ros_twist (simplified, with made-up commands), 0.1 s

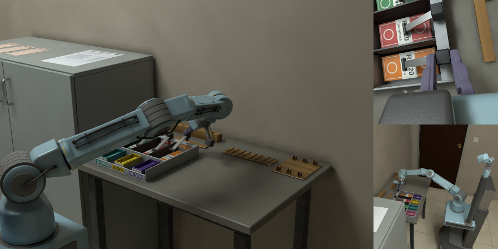R 742 -21 95, 0 73 -68, 100 0 0, 20. Base. Camera -616 -1133 724, 73 60 -32, 63 -78 -1

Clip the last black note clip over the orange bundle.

twist: {linear: {x: 0.007, y: 0.006, z: -0.047}, angular: {x: 0.00, y: 0.00, z: 0.00}}
gripper: {position: 0.000}
cmd_vel: {linear: {x: 0.000, y: 0.000}, angular: {z: 0.00}}
